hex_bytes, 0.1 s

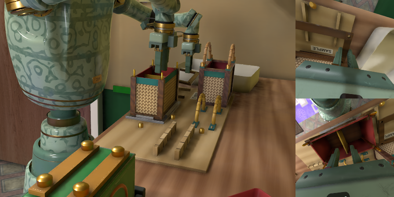R 53 243 1093, -3 100 2, 49 0 87, 34. L 184 313 1396, 0 100 1, 33 -1 94, 17. Base. Camera 406, 1 31 95, 100 -3 0

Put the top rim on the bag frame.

7658407D07E784B9B6B158057EA6E4800800800FF4800800800
